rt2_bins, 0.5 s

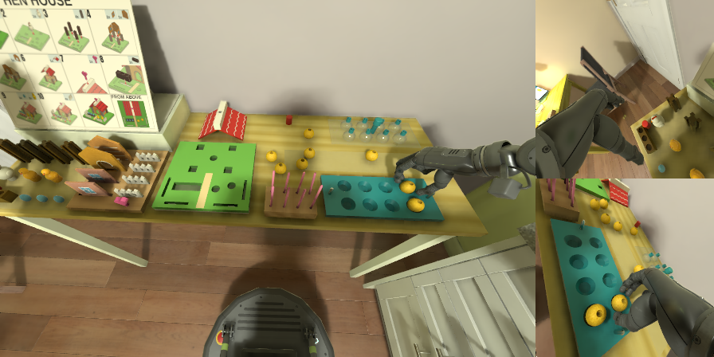R 441 -358 831, 0 0 -100, 77 64 0, 38, tips 15 20 124, 24 73 125, 7 73 125, -10 40 65, -22 39 59. L 417 722 958, 0 0 -100, -8 -100 0, 96, tips 15 12 123, 21 -106 124, 4 -106 125, -13 -107 122, -28 -104 102. Base. Camera 160 3 1243, 58 2 -82, 2 -100 0

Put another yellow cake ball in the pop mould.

0 164 148 155 129 127 151 143 128 127 128 128 130 128 128 130 128 128 128 129 128 128 128 128 128 128 128 128 128 0 128 128 128 128 128 128 128 128 128 128 128 128 128 128 128 128 128 128
